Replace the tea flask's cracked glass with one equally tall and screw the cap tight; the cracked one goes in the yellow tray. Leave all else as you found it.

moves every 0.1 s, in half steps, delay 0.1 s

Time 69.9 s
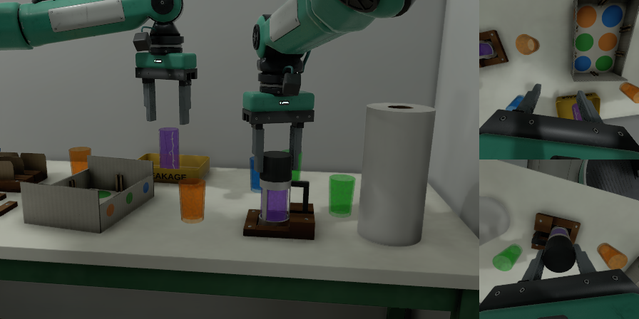C514 R516554452500600500405500469053e530479361 L465541483500600500411500546067e373497472

hold
R501498498500524500500e497500503
R501498498500552500500
R499498498500578500500
R499500498500598500500
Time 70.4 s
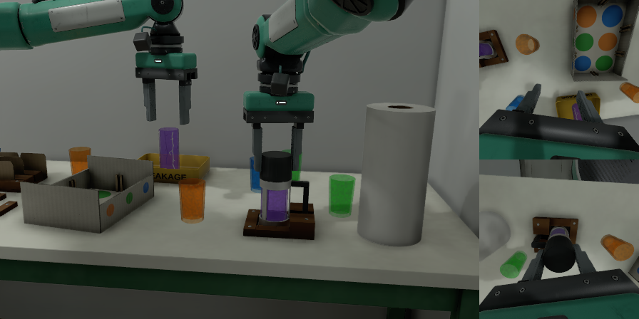C514 R516554452500600500400500504053e528481360 L465541483500600500411500546067e373497472

R499500498500606500500
R499500498500608500500e474524497
R499500498500608500500
R499500498501608498500
R499500498501608498500
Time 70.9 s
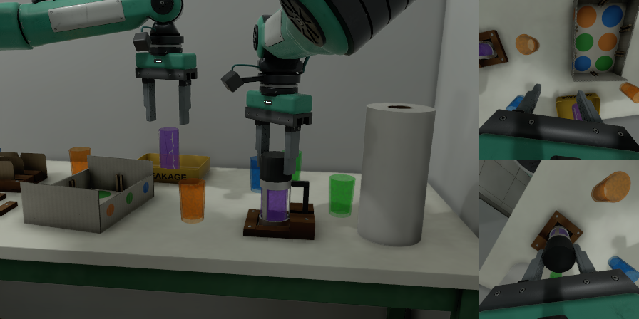C514 R516554452500600500449500586053e520489359 L465541483500600500411500546067e373497472

R499500498500608500500
R499500498500608500500e464522502
R499500498500608500500
R499500496500608500500
R497498495500606500500
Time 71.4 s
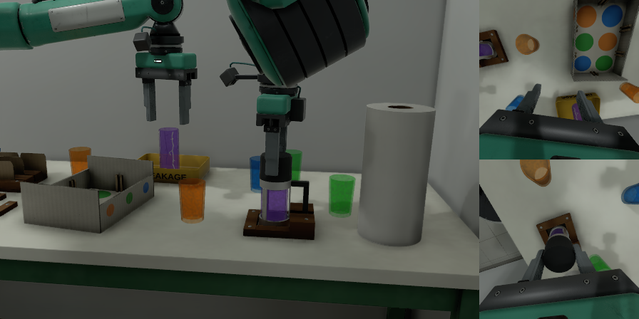C514 R516554452500600500534500594054e512494358 L465541483500600500411500546067e373497472

R500500494498594499500e465516507
R500500492498568499500
R500502492498554499500
R498502491500546500500
R498502491500530500500
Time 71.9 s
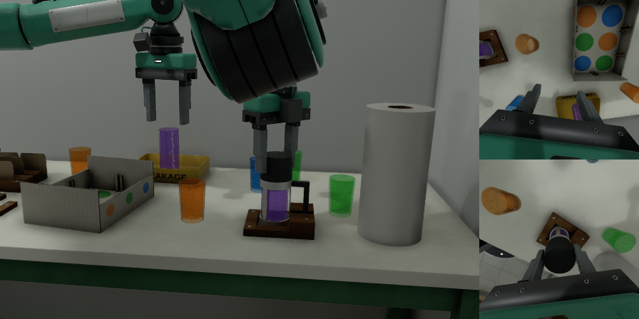C514 R516554453500600501583499556053e503499359 L465541483500600500411500546067e373497472

hold
hold
L499496496
R501502490498514501527
hold
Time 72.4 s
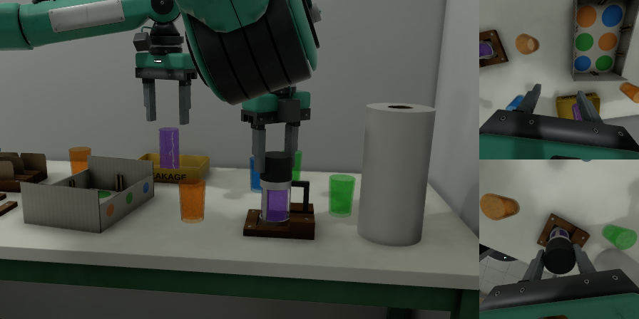C514 R516554452500600500585500552065e503499359 L465541483500600500411500546067e373497472

R500498494500512500500
hold
R500496500
R500488500
R499474498
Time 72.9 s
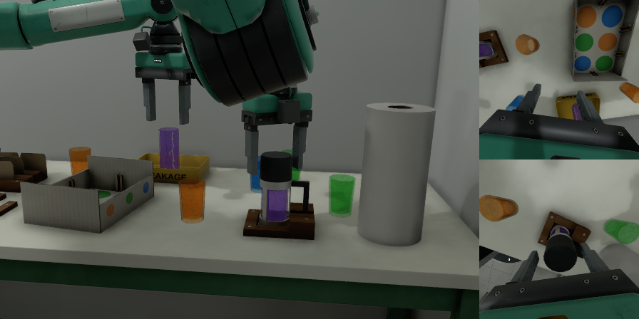C514 R516554452500600500588500548079e502499359 L465541483500600500411500546067e373497472

R499450498
R501430498e517490505
R501420498e521486508
R501424498
R501442498
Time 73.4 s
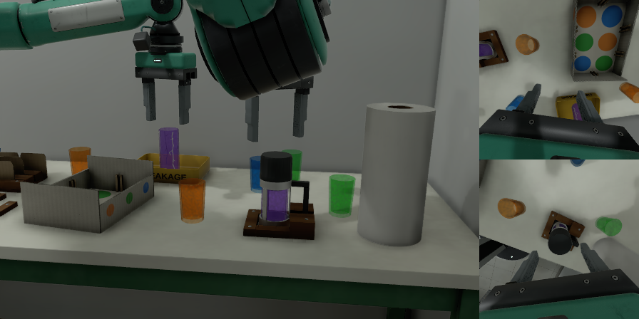C514 R516536452500600500588500548079e505497360 L465541483500600500411500546067e373497472

R501464498
R499482496
hold
hold
hold
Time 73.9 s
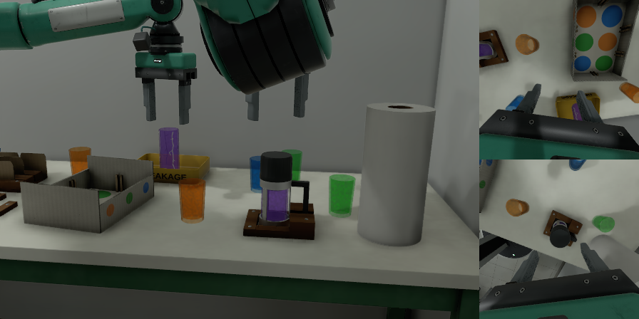C514 R516532452500600500588500548079e506497361 L465541483500600500411500546067e373497472

hold
hold
hold
R501498498
hold
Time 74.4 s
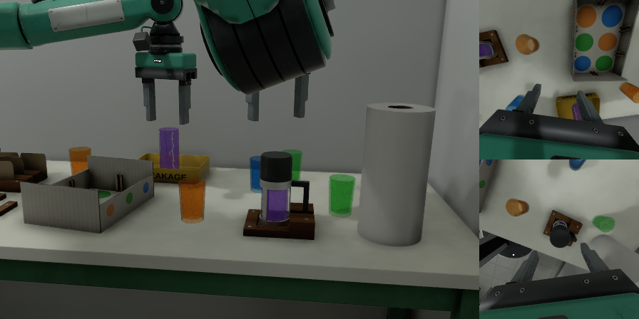C514 R516532452500600500588500548079e506497361 L465541483500600500411500546067e373497472

hold
hold
hold
hold
hold
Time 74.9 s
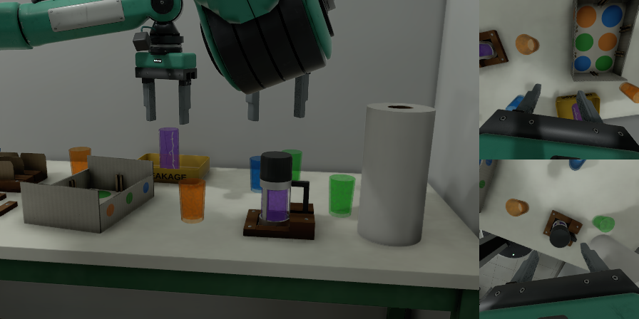C514 R516532452500600500588500548079e506497361 L465541483500600500411500546067e373497472

done
